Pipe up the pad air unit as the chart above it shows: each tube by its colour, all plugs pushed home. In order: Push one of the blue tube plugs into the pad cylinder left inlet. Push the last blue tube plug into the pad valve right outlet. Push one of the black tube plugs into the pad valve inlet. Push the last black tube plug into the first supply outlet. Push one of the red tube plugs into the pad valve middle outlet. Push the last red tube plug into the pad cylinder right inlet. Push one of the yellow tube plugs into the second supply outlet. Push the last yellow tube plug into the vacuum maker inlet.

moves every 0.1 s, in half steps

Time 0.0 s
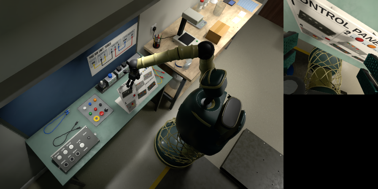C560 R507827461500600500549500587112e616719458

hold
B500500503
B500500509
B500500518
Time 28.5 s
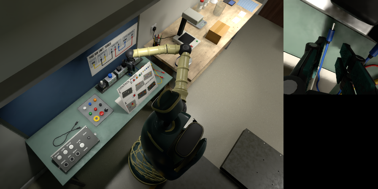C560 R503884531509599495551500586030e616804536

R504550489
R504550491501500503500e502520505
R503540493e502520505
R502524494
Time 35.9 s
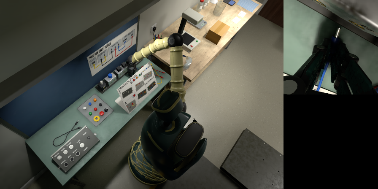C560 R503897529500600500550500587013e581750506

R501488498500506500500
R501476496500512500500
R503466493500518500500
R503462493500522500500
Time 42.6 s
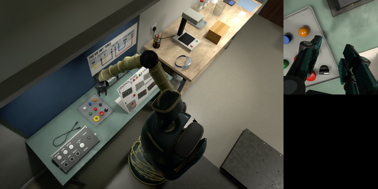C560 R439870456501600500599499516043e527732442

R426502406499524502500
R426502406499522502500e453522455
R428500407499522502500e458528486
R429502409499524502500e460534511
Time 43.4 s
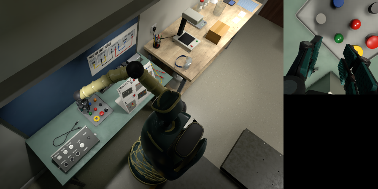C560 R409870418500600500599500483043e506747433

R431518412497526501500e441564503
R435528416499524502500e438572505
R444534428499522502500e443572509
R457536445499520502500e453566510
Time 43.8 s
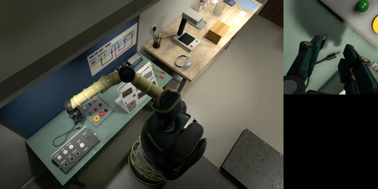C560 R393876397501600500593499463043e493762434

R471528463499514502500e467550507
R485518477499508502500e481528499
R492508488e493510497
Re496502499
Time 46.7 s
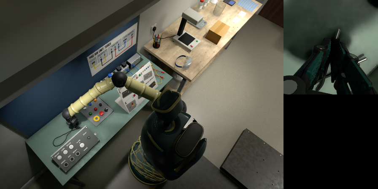C560 R386897392500600500589500455013e482781436

hold
R500494500
R500482500
R502458501
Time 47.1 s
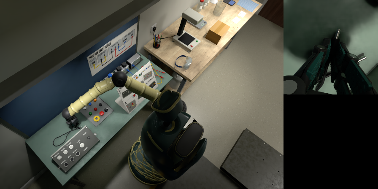C560 R386896392500600500589500455012e482780436

R503432499e519466505
R504402501e527454508
R507380505e536444507
R511366506500500500500e542438507
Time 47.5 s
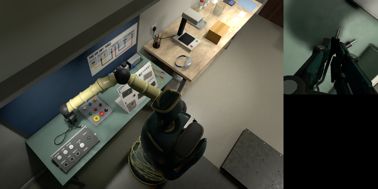C560 R387880393500600500589500455012e488770437

R516362508e544438508
R519360511501498498500e546440509
R521360512501496498500e546444509
R525360514500492500500e549446512
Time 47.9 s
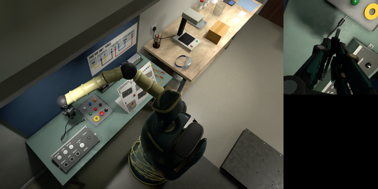C560 R391847395499600500590501457012e498757439

R529360515500490500500e550448515
R533360521501486498500e550454515
R536360524501482498500e549458516
R541364528501478498500e550462521
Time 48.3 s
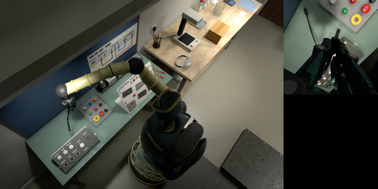C560 R397820398499600500593501464012e509746443

R542366537501476498500e549464523
R543364546501472498500e547468524
R543362555501470498500e547472524
R546364566503468497500e546476526
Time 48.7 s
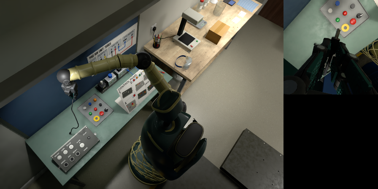C560 R407787408499600501599501485012e520739448

R549374574505466498500e543478527
R550402583507466498500e546482537
R552430590506466500500e549488546
R551458603508466501500e554494561
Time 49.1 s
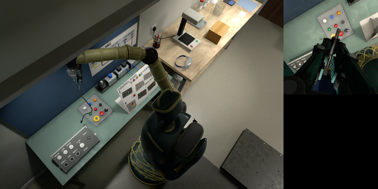C560 R418765425498600505599501511012e531735456

R553478610508466501500e557500571
R553490616506466500500e560504578
R552496618506466500500e562510579
R554498618506468500500e565514578
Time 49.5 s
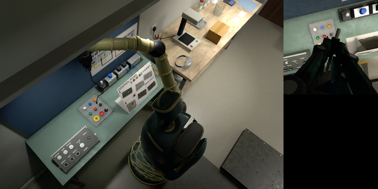C560 R429762450495600509593501536012e544736473

R554498618508468501500e565520576
R553498620507466503500e566524574
R551498620506466502500e566526570
R548498616505468504500e563528566
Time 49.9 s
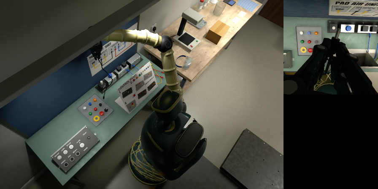C560 R440762476491599512582501558012e559741489

R546500609505468504500e560530561
R544502600505470504500e554532555
R539504589506474502500e548532548
R535514577506478502500e544530542
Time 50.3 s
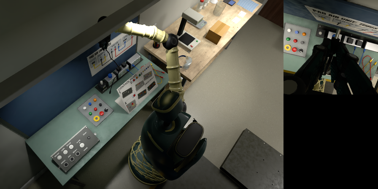C560 R450763498485598512567501574012e571747501

R533526566504480501500e545532540
R535552554502484501500e550538544
R537580544500488500500e552544549
R537610533498492499500e556552551
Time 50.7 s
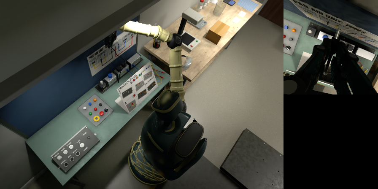C560 R457774511483598512557500582012e581756511

R537628520e554556550
R538636508497498497500e550556544
R539636498496498494500e541554539
R543636495493500491500e536554535
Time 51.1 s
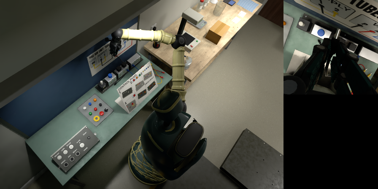C560 R466803513484598510555500583012e592767521

R545632493493500489500e535552532
R550632493493502489500e534552530
R553634490491506490500e534552528
R552638492492508488500e529554526
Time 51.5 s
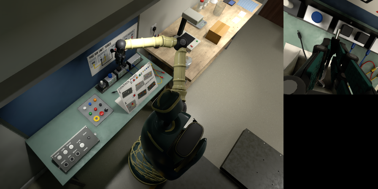C560 R475829512491599506556500583012e600779528

R545636493492508488500e521552525
R539638493493508491500e515552523
R534636494495508492500e511550521
R530628494494508493500e504548518
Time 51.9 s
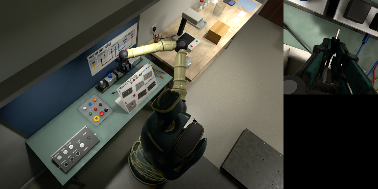C560 R485863510499600501562500579012e603790533

R522616498495508496500e503544516
R515592501499508497500e500534513
R508566501500506500500
R501540503500504500500
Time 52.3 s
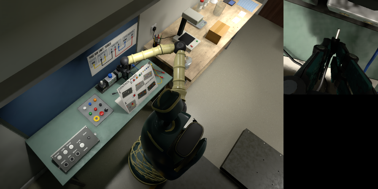C560 R489883510502600498566500575012e602798535

R499522502
R497510501
hold
hold
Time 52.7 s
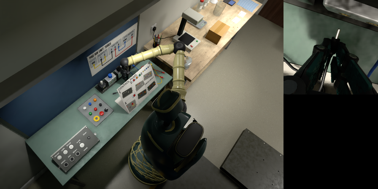C560 R489887511502600498566500575012e602798536

hold
hold
hold
R501498498
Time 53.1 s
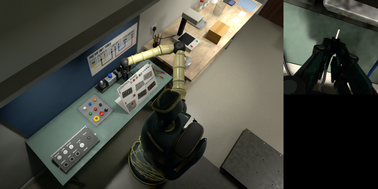C560 R489887511502600498566500575012e602798536

hold
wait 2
R498500499
R497500503
R494498504
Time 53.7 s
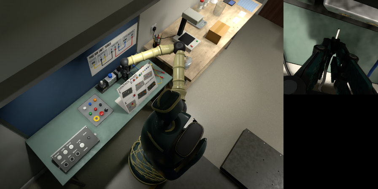C560 R489887511502600498566500575012e601798536

R494498504
R494500504
R496500505498500499500
R494500504
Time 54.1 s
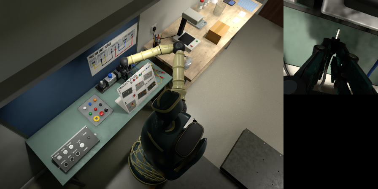C560 R488887512502600498566500575012e600798536

R492498505
R491498507
R491500507
R491500507
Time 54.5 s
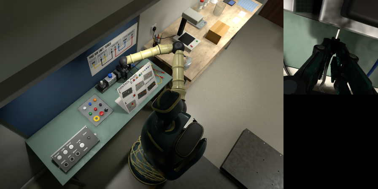C560 R486887514502600497566501575012e599798536

R492500505
R492498505e495506502
R491498507
R490498509
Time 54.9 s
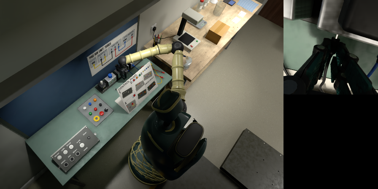C560 R485887515503600497566500575012e597799536

R488496508
R489496507
R488496508
R488498510
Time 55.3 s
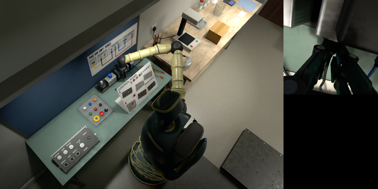C560 R483887517503600497566500575012e596798536

R485498511
R484498513503500503500
R484496513
R498500499500500500500
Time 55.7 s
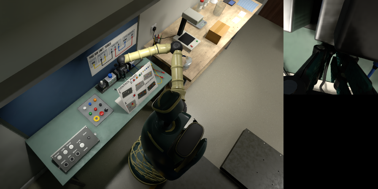C560 R482887517503600497566500575012e595798536

R498498499501500503500
hold
R497498501
hold
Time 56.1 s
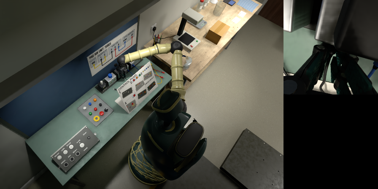C560 R482887517502600497566501575012e595798536

hold
R498496499502500501500
R501496498
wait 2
R501498498
hold
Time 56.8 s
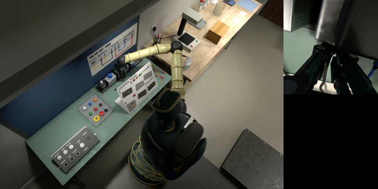C560 R482887517502600498566500575012e595798536

hold
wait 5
R501498498500500500530
hold
hold
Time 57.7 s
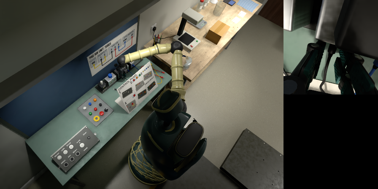C560 R482887517502600498566500575039e596798536

hold
hold
R501492498
R503482493
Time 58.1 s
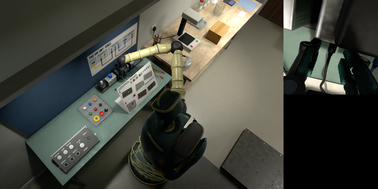C560 R482886517502600498566500575043e596798535

R500468483
R496458471
R486458446502498501500e486476492
R478466423e469476491
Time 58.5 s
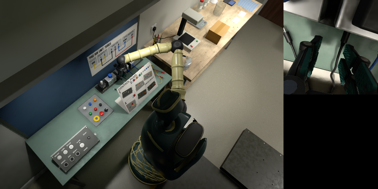C560 R481878508501600499566500575043e595793534

R471486408502496501500e450478490
R466506402501494503500
R468518413501494503500
R478522434
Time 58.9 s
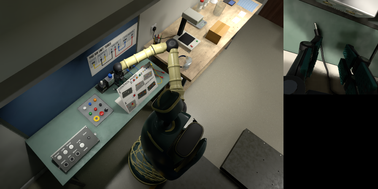C560 R474879490500600500563500578043e583788531

R486518458499498502500e469502497
R493512478
hold
R499500497
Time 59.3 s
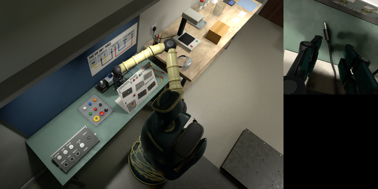C560 R473881485500600500563500578043e579788531

hold
hold
hold
Re494464483
Re489434468
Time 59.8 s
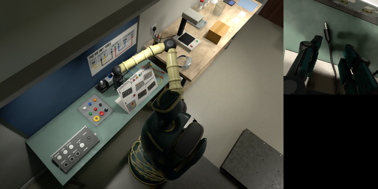C560 R473881486500600500562501578043e578786529

Re485424460
Re482426457
Re480426452
R500500500e479428449
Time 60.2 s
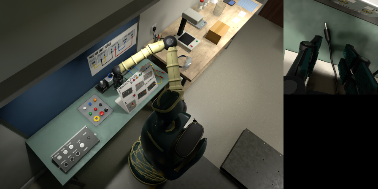C560 R473881485499600500562501578043e575769520

Re476430444
Re473432441
Re471434440
Re470438437
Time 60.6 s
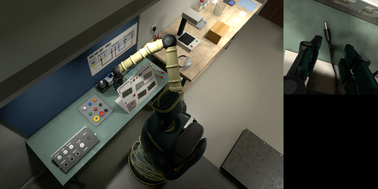C560 R473881485499600500562501578043e569755508

Re469442435
R500500500e467448434
Re465450433
Re464456435
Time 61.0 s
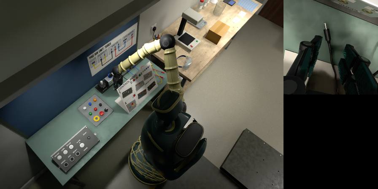C560 R473881485499600500562501578043e563743494

Re464460435
Re466464436
Re466468436
Re466472436
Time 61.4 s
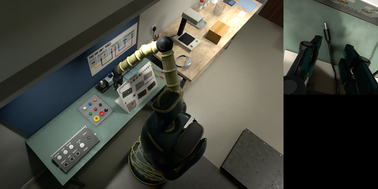C560 R473881485499600500562501578043e556735481

Re466476438
Re467480441
Re466482442
R500500500
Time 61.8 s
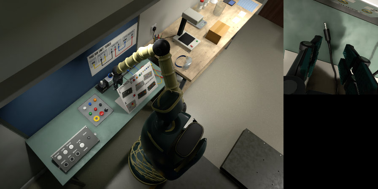C560 R473881485499600500562501578043e549731468

Re488496481
hold
hold
R499500497500498500488
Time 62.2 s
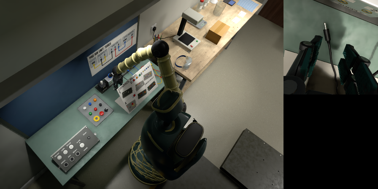C560 R473881485499600500562501578043e547730465

R498506499500492500500
R498514499500484500500
R497528497501468498500
R498538495501456498500
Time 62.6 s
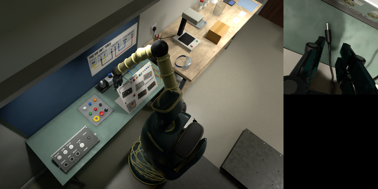C560 R472884485500600500551500586031e546732468

R497546497502454501500
R497546497502458501500
R499540497500470500500
R499534497500484500500
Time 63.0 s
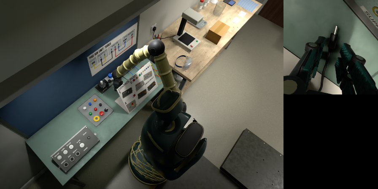C560 R472894484500600500524500597031e542738475

R500522500500494500500
R501512498
R500504500
Re504502506
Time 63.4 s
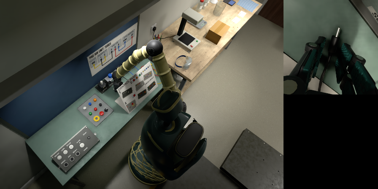C560 R472897484500600500521500598031e539740476

hold
hold
R499498497500500500469
hold
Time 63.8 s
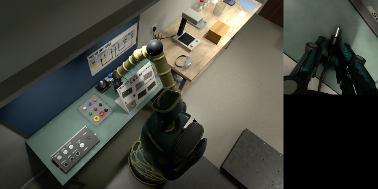C560 R472897484500600500521500598028e540740477

R500500500
hold
hold
R500496500500502500500
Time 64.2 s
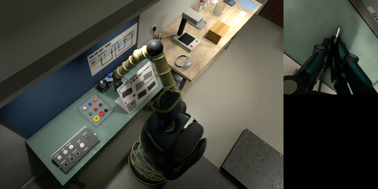C560 R472897484500600500521500598013e540740477

R497490501500506500500
R495482502500516500500
R493474502501526498500
R490470503499538497500
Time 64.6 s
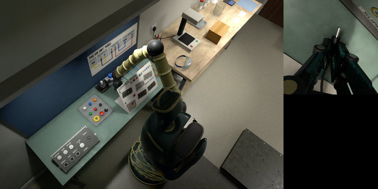C560 R471894485501600500532500595013e541738474

R488470504497546497500
R488474504497546497500
R487476506499540497500
R492482504499526497500
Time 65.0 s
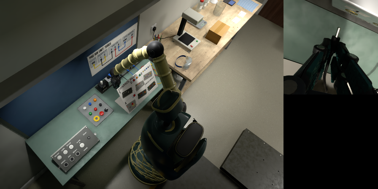C560 R468888486502600498561500579013e540736468

R495490502499516497500
R497496501500508500500
hold
hold
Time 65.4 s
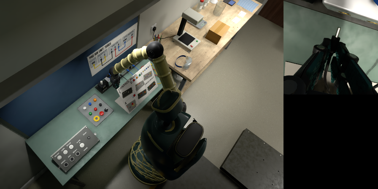C560 R468887486503600498567500575013e539735467

R497498501
R493498506
R493498508
R493498508502498501500
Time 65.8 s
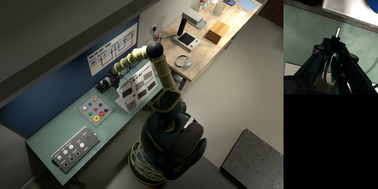C560 R467886487503600498566500575013e539736468

R493500506
R492500505
R491500507
R491498507
